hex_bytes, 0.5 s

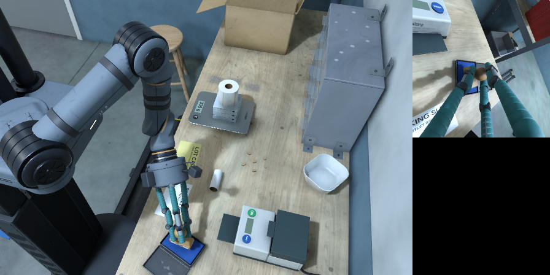R -68 842 344, 20 62 -76, 15 -79 -60, 28. Camera 928, 0 78 62, 100 0 0

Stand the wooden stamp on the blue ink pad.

8077918AE8118107F1FFF
